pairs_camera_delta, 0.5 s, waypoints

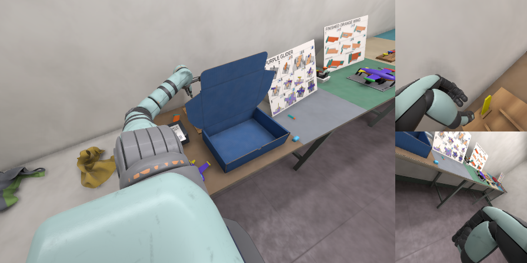R 485 315 240, 9 67 74, 58 -64 50, 0, tips 18 36 68, 15 37 104, 5 37 62. L -42 -218 840, 27 60 76, 36 67 -65, 19, tips 13 -24 104, 18 -55 105, 4 -55 106. Base. Head 66 46. Camera 1385, -10 -66 -74

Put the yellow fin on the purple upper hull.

R: position x=+0 y=+0 z=+0 rotation rx=+0.1 ry=+0.0 rz=+0.0 grip=+1 thumb thumb_x=+0 thumb_y=+0 thumb_z=+0 index index_x=+0 index_y=+2 index_z=+0 middle middle_x=+0 middle_y=+0 middle_z=+0 | L: position x=+22 y=+4 z=+43 rotation rx=-0.1 ry=-4.1 rz=-3.5 grip=-1 thumb thumb_x=+0 thumb_y=+0 thumb_z=+0 index index_x=+0 index_y=+0 index_z=+0 middle middle_x=+0 middle_y=+0 middle_z=+0 | base forward=+0 left=+0 turn_left=+0.0 | head pan=-0.1 tilt=+0.0
